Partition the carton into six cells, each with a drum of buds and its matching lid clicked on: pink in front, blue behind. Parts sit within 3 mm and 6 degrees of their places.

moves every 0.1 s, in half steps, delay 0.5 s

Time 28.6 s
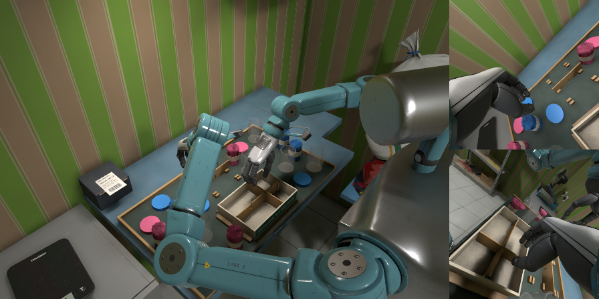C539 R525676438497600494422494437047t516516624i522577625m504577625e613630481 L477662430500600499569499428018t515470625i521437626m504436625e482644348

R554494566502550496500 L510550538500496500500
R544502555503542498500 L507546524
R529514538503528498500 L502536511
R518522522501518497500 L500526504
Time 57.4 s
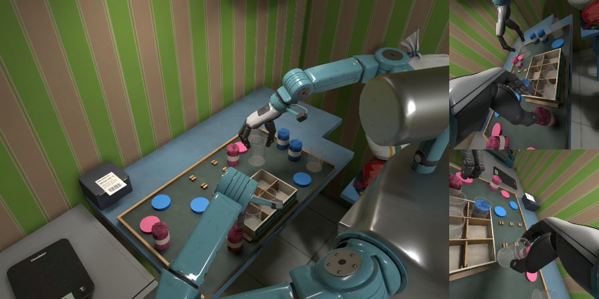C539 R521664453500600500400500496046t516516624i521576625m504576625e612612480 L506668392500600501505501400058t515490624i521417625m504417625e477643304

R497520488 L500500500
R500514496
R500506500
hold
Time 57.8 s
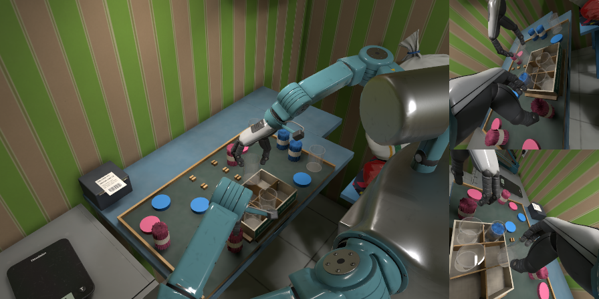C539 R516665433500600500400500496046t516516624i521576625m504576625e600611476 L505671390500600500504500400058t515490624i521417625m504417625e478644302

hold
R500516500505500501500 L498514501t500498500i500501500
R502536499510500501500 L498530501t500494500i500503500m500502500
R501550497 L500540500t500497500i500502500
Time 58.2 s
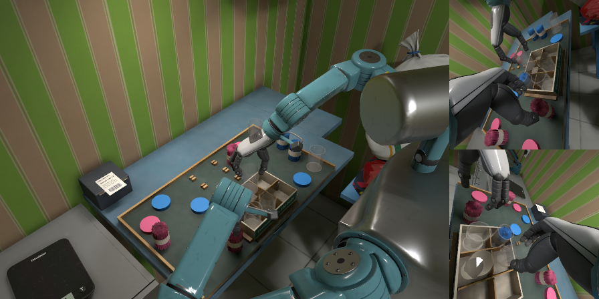C539 R516668430500600500400500496046t516516624i521576625m504576625e598612476 L505671390500600500504500400058t515490624i521417625m504417625e478644302

R502554499503500498500 L500544500t500497500i500502500m500501500
R500546500e492520498 L500536500t500501500m500501500
R500532500e495512499 L500522500
R500516500
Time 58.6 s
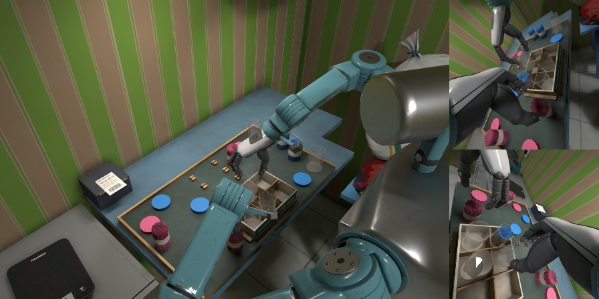C539 R516671431500600503400500496046t516516624i521576625m504576625e597614476 L505673390500600500504500400057t515489624i521417625m504417625e478645301

hold
hold
hold
R500500500t500508499i500496500m500496499 L500504500t500497500i500503500m500503500
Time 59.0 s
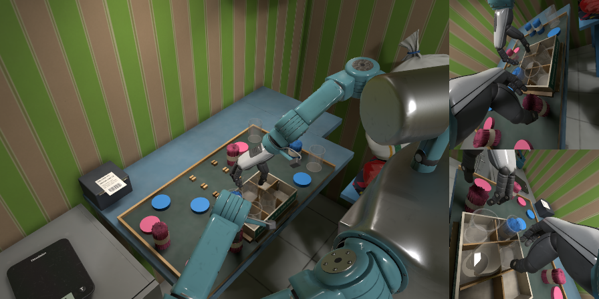C539 R516681431500600505400501496046t516516624i521576625m504576625e596618475 L504681390500600500504500400052t515486624i521419625m504419625e480648299

Rt500503500i500499500m500499500 L500506500t500495500i500505500m500505500
R500498500t500499500i500501500m500501500 Li500505500
Rt500499500i500501500m500501500 Lt500496500i500505500m500505500
Rt500498500i500502500m500502500 Lt500496500i500505500m500505500
R500496500t500498500i500502500m500503500 L500498500t500496500i500505500
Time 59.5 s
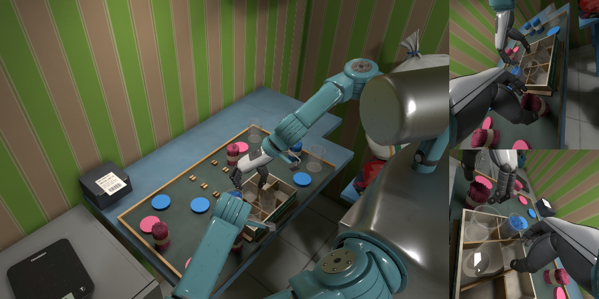C539 R516682430500600505400501496046t516516624i521576625m504576625e596619475 L505682390500600500504500400052t515487624i521419625m504419625e480648299

R500480500t500495500i500505500m500505500 L500488500t500501500i501500500m500502500
R504460502t500497500m500505500 L500476500t500496500i500502500m501500500
R519444512 L500460500t501492499i500505499m500501500
R538440526498500501500 L501446502t501488498i499507498m500502499
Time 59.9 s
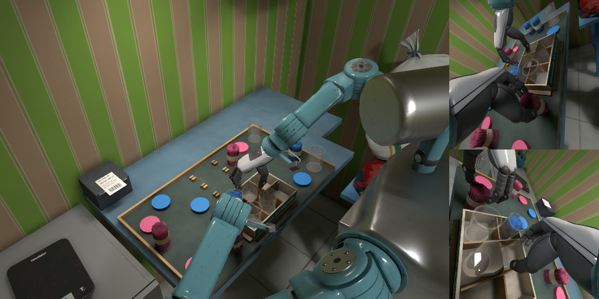C539 R516682430500600505400501496049t515514624i521578625m504577625e596619475 L505682390500600500504500400042t515482624i521425625m504425625e480649299

R566450545e585468527 L506436506m500503499
R588466560497500499500 L510432513t501489498i500508499m500505499
R599480567 L515434521
R600488569497500499500 L522438529
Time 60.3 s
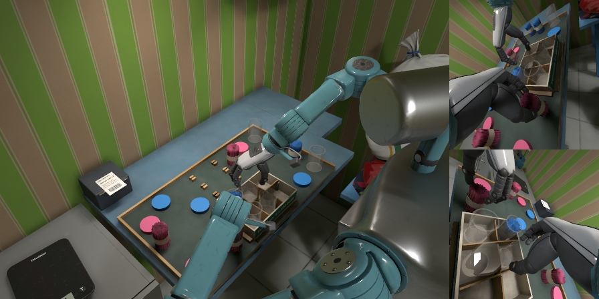C539 R517676431500600505400500496057t515510624i522582625m504583625e598615476 L504679390500600500504500400041t515482625i521426626m504427625e479647300

R601492571497500499500 L527444538
R601496571497500499500 L531450542e492472581
R600502569 L537462548e497474583
R599506567496500498500 L536476551
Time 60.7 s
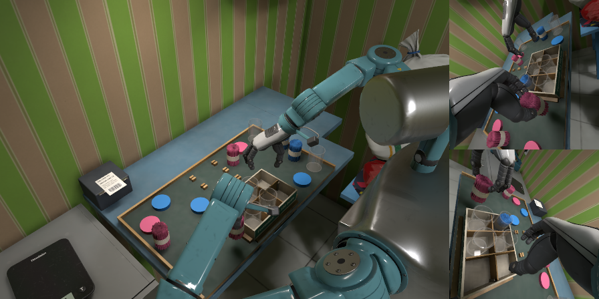C539 R532666441500600504400500496058t515510624i522583625m504583625e621611482 L506665392500600500504500400039t515480624i521427625m504427625e476642308

R586510561 L527504538
R570516549 L517526520
R547522533 L504532507
R528524521 L501526502
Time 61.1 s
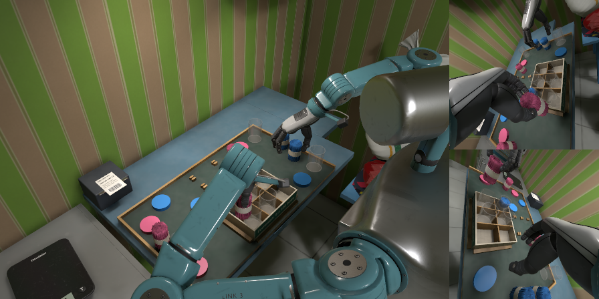C539 R554665456499600502400499496058t515510624i522583625m504583625e650616480 L512654400500600500504500400039t515481624i522427626m504428625e474637325

R512520509 L500516500
R504512502 L500510500
R500506500500500500500
hold
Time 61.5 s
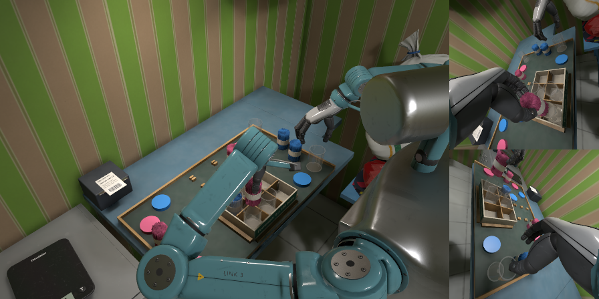C539 R571668468500600500400500496058t515510624i522583625m504583625e668621473 L517655407500600500505500400039t515481624i522427626m504428625e475639332

hold
hold
R500514500 L500506500497500499500t500491499i499507499m501503499
R499530498 L500514500t500492499i499506499
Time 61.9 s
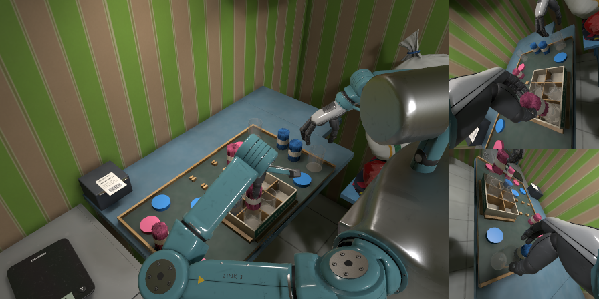C539 R574671470500600500400500496058t515510624i522583625m504583625e670622472 L517659407500600500504500400039t515481624i522427626m504428625e476640331

R499542498 L500520500t500493499i499505499m500502499
R500546500498498501500 L500526500t501494499i499504499
R500536500 L500546500
R500522500500500500500 L500566500t501495499i500503499
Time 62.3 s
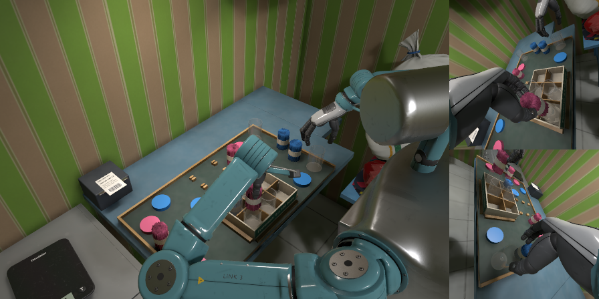C539 R574672470500600501400500496058t515510624i522583625m504583625e670622472 L517659407500600500504500400039t515481624i522427626m504428625e476640331

L500564500m500501500
R500502500 L500546500
L500524500t500495500
hold
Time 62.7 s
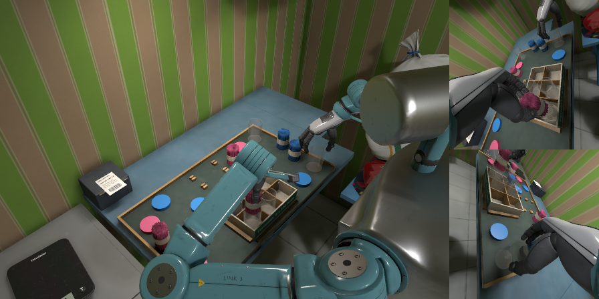C539 R574681470500600500400500495058t515510624i522583625m504583625e669623472 L517666407500600499504499400039t515482624i521427626m504428625e476644329

hold
L500500500
Rt500504500i500497500m500497500 Lt500496500i500502500
R500502500t500506500i500495500m500495500 L500498500t500499500i500501500m500501500
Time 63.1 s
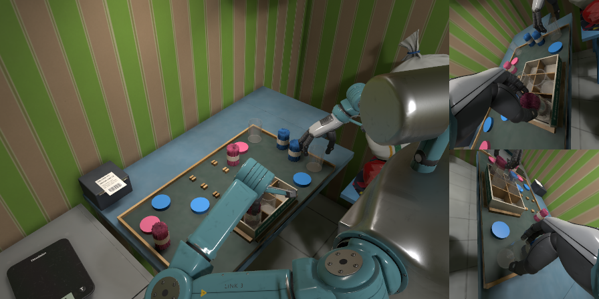C539 R574682469500600500400500495058t515510624i522583625m504583625e669624472 L517676407500600499504499400040t516482624i521427625m504427625e478650326

Rm500495500 Lt500501500i500499500m500499500
R500502500t500505500i500495500m500495500 Lt500501500i500499500m500498500
Rt500504500i500495500m500495500 L500498500t500502500i500498500m500497500
Rt500499500i499500500m500495500 Lt500503500i500497500m500497500
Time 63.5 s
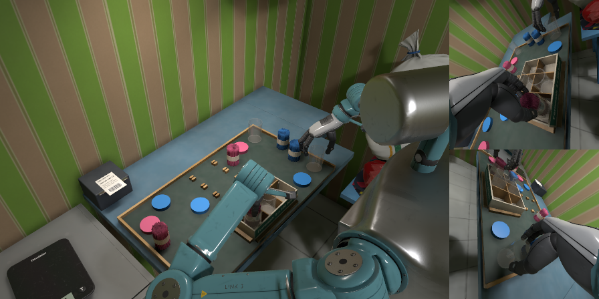C539 R574682469500600500400500495057t515511624i522582625m504583625e669624472 L517676407500600499504499400040t515482625i521427625m504427625e478650326

R500498500t500503500i499498500m500499500 L498496501t500505500i500495500m500494500
R500484500t500508499i500496499 L490484499t500503500
R498464497t500512498i500494499m500499499 L475470493i500497500
R485448483i500494499m500498499 L448466486
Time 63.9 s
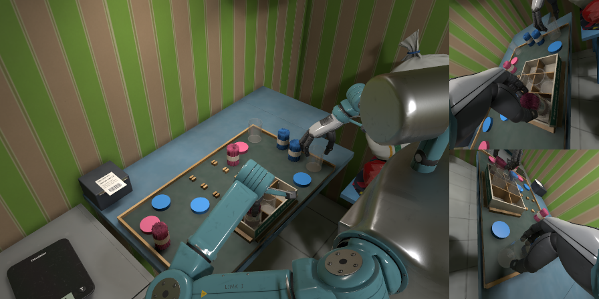C539 R574683469500600500400500495047t515515625i522578625m504577626e669624472 L517676407500600499504499400043t515483625i521425625m504425625e478650326

R468440465t501511498i500492499m500495498 L422468481
R450444446t501510499m500495499e447472528 L398472476
R439452431e427464533 L385478474
R431464422t501511499e406462534 L380484473
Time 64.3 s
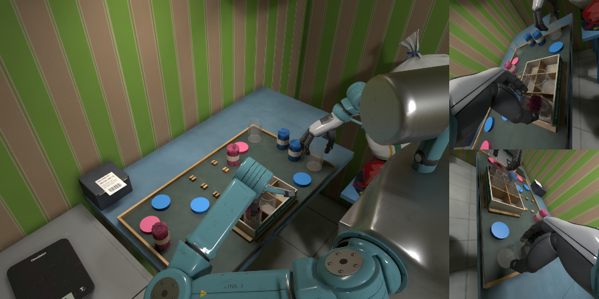C539 R574679469500600500400500495046t515516624i521577625m504577626e669623472 L515672407500600499504499400052t515487625i521421625m504420625e477648325

R428476419 L379492471
R427484418 L379498471
R428492417 L382502472
R434500427 L397508474
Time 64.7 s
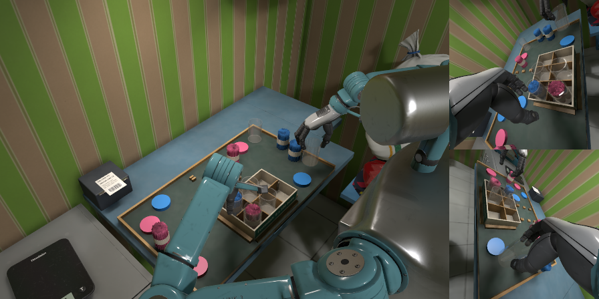C539 R564667459500600500400500495046t515516624i522577625m504577625e659618477 L494666402500600499504499400052t515487625i521420625m504419625e475642313

R448510442e409488495 L416516479e501494490
R466518462 L442522488
R481522479 L465522492
R492520491 L486520496
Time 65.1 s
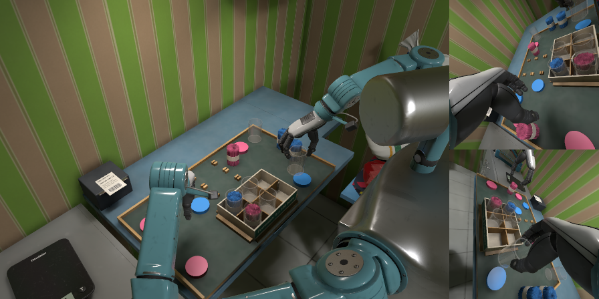C539 R548663441500600500400500495045t515516624i522577625m504577625e634611482 L468665396501600499504499400052t515487625i521420625m504419625e476640305

R498512497 L496514498
R500506500
R501502502 L501502502502500499500
R501500502
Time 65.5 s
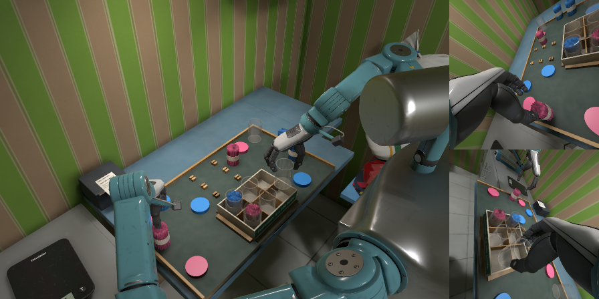C539 R540667432500600500400500495045t515516624i522577625m504577625e619611482 L455669393500600499504499400052t515487625i521420625m504419625e476639304

hold
R500502500 L500502500
R500516500 L501514502
R502534499 L501526502501498502500
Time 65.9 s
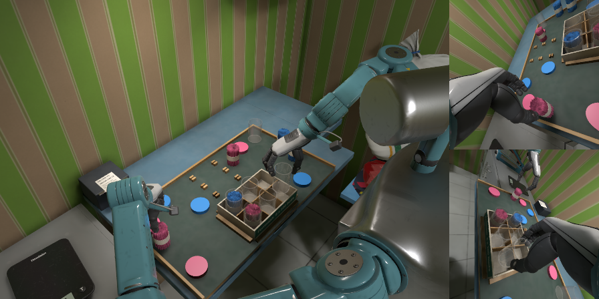C539 R540668432500600500400500495045t515516624i522577625m504577625e619612482 L454671392500600499504499400052t515487625i521420625m504419625e476640303

R502548499 L501538502
R502554499500502500500 L500544500
R500546500 L500536500
R500532500e496512500 L500522500
R500516500e497502499
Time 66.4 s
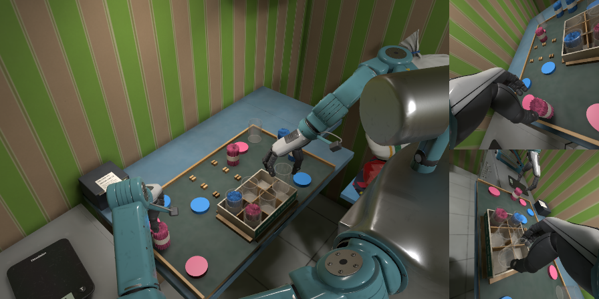C539 R540671432500600500400500495045t515516624i522577625m504577625e618614482 L454673393500600500504500400052t515487625i521420625m504419625e476641303

R500504500
hold
L500502500
Rt501509499i499495499m501497499 Lt500496499i500503500m500503500
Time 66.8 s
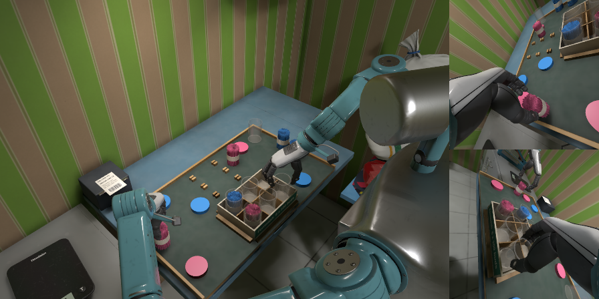C539 R540681431500600500400500496045t515516624i522577625m504577625e617620482 L454681393500600500505500400052t515487625i521420625m504419625e477644302

R500500500t500503500i500498500m500499500 L500504500t500494499i500505500m500505500
Rt500499500i500501500m500501500 L500506500m500505500
Rt500499500i500501500m500501500 Lt500496500i500505500m500505500
R500500500t500498500i500502500m500502500 Lt500497500i500505500m500505500
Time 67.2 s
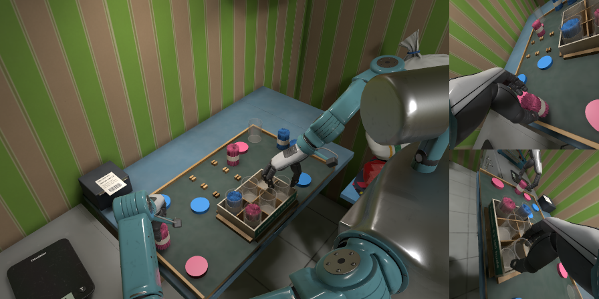C539 R540682432500600500400500496045t515516624i522576625m504577625e617620482 L454682393500600500505500400052t515487625i521420625m504419625e477644302

R500498500t500498500i500503500m500503500 Lt500501500i500502500m500505500
R500494500t500495500i500505500m500505500 L500496500t500499500m501500500
R500478500t500496500 L500480500t500495499i500503499m500500499
R499458505 L503462501t500489499i499505499m500501499
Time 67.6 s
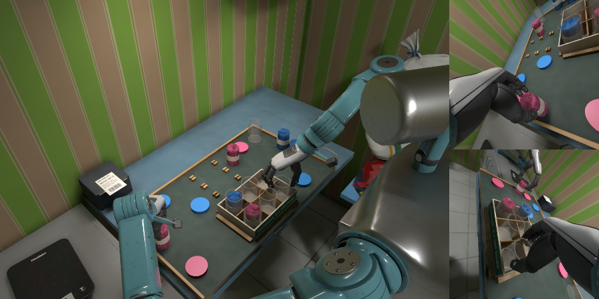C539 R540682432500600500400500496048t515515624i522578625m504577625e617619482 L454683393500600500505500400043t515482624i521425625m504424625e478644302

R494446534 L520444507t501488498i499506499m500503499
R488446567 L542432517
R481456599 L570432529i500508499m500504500
R477468620 L589440534m500505499
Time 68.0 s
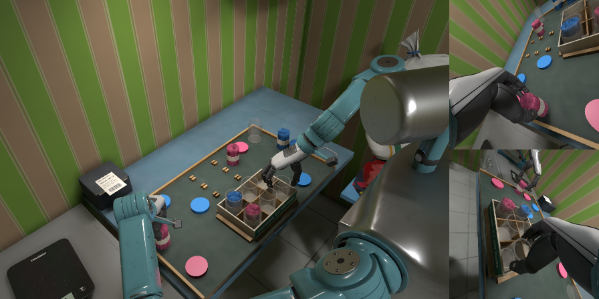C539 R540680432500600500400500496057t515511624i522582625m504582625e617618482 L454681393500600500505500400041t515482624i521427625m504426625e477644302

R474478631 L602452536
R473484633e512498500 L605460538
R473492633 L608466539499502498500
R473496633 L609472541e494488569
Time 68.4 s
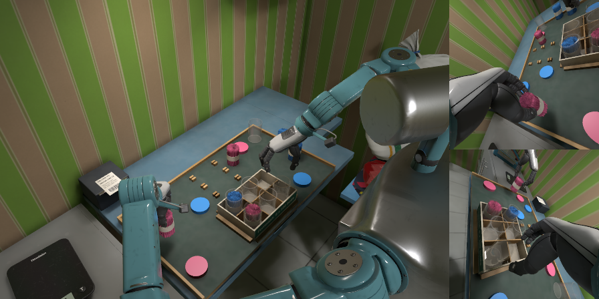C539 R538669444500600500400500496058t515510624i522583625m504583625e625613483 L463668396500600500505500400039t515480624i521427625m504426625e476640305

R475502632 L610480542e497490574
R474502631 L610482542
R478508617 L611486540
R482516596 L608492539
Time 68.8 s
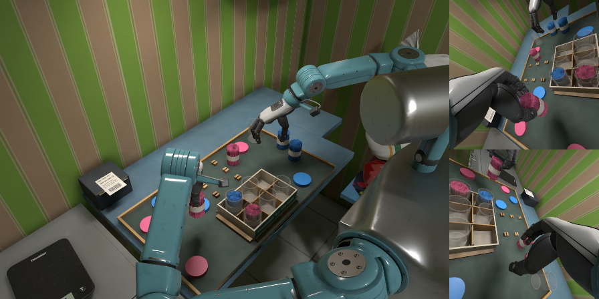C539 R532665473500600499400500496058t515510624i522583625m504583625e628613483 L486658404500600500505500400039t516481624i521427626m504427625e474638315

R488520567 L597500536
R494522541 L582506529502502499500
R495520519 L555512519
R499514505502500499500 L532518511
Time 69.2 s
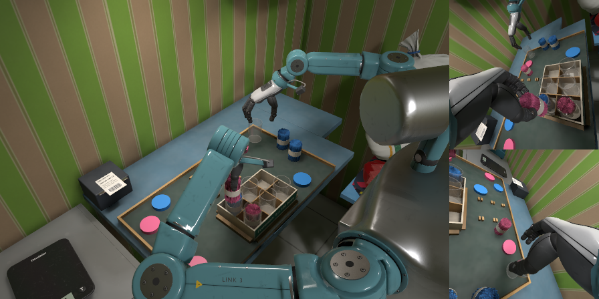C539 R527666500500600499400500496058t515510624i522583625m504583625e619618483 L510655413500600500505500400039t516481624i521428626m504427625e475636333

R498506501 L515518505
L505514501
hold
hold
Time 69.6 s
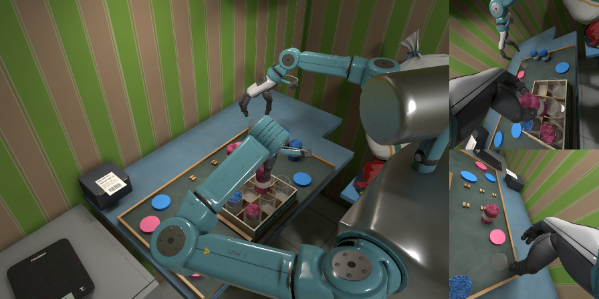C539 R525670510500600499400500496058t515510624i522583625m504583625e612621482 L527656419500600500504500400039t516481624i521428626m504427625e479636348

hold
R499516498 L499508498498498497500t500492499i500505499m501503499
R499530498 L499514498497498495500t499493499m501502499
R499544498 L500520500t499495499i500504499
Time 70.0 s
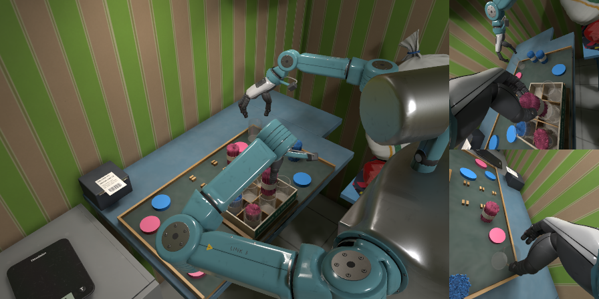C539 R525671510500600500400500496058t515510624i522583625m504583625e612622481 L529659420500600500504500400039t516481624i521428626m504427625e480638349

R498546501 L500526500t500495500i499503500m500502500
R500538500e497510499 L500548500m500502500
R500522500 L500566500t501495500i499502500m500501500
L499562498t501496499
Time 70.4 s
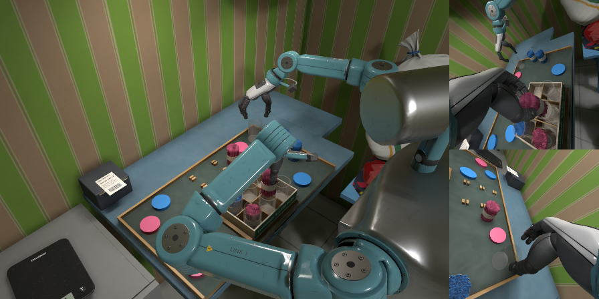C539 R525674510500600500400500496058t515510624i522583625m504583625e612623481 L529660420502600499505499400039t515481624i522427625m504427625e480639348

R500502500 L499546498
R500500500 L500526500i500503499
L500508500
hold
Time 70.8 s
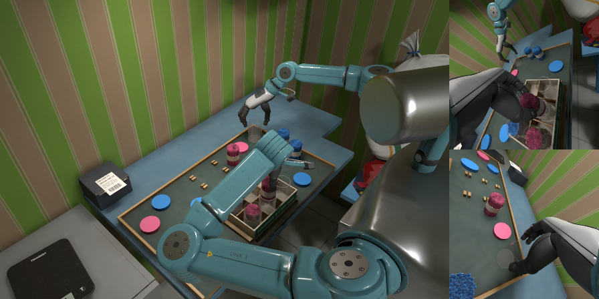C539 R525682510500600500400500496058t515510624i522583625m504583625e611626481 L529670420503600499505499400040t515481625i521427626m504427625e481645346

hold
R500502500t500506500i500495500m500495500 L500498500t500498500i500501500m500501500
R500504500 Lt500499500i500500501m500500501
Ri500495500m500495500 L500498500t500501500i500499500m500499500
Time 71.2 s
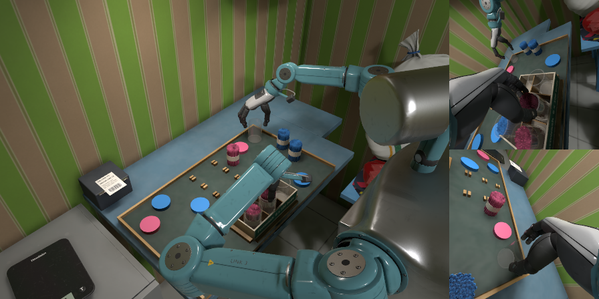C539 R524682510500600500400500496058t515510624i522583625m504583625e611626481 L529676420503600499505499400040t515482624i521427625m504427625e481649343

Rt500504500i500495500m500495500 L500498500t500502500i500498500m500498500
Rt500499500i500495500m500495500 Lt500503500i500498499m500497499
R500498500t500501500i499500500m500500499 L498496501t500503500i500497500m500497500
R500482500t500506500i499499500m500500499 L485488502t500508500i500491500m500491500
R501464495t501512499i499497500 L467478503t500509500i500489500m500490500e488476488
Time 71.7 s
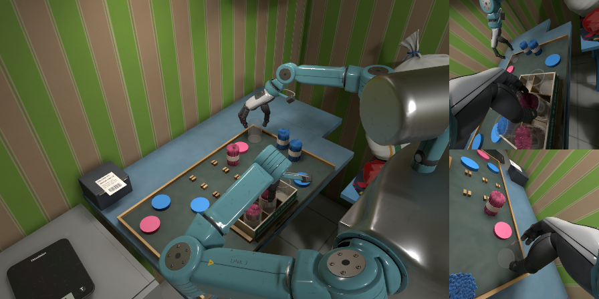C539 R525683510500600500400500496050t515514625i522579625m504579625e611626481 L529676419503600499505499400041t515482624i521426626m504426626e481649344

R502448471t501512498i500494499m500498500 L439480506
R501442446i500492499m500495500 L414488511501500502500
R502448420i500491499 L390498513
R504458400t500510499 L379506515
